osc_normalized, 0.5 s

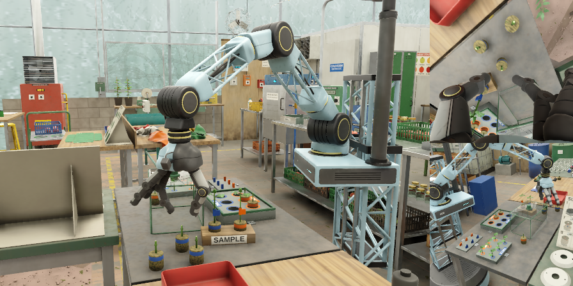R 627 573 124, -1 -1 -100, 94 -35 -1, 46, tips 0 -36 176, 30 124 157, 0 33 178, -30 124 157. Base. Camera 549 1517 451, -1 -99 -16, -100 1 -1

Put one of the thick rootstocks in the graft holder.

[0.006, 0.007, -0.106, 0.005, -0.010, -0.014, 0.39, 0.000, 0.000, 0.000, 0.000, 0.000, 0.000, 0.000, 0.000, 0.000, 0.000, 0.000, 0.000, 0.000, 0.000, 0.000]
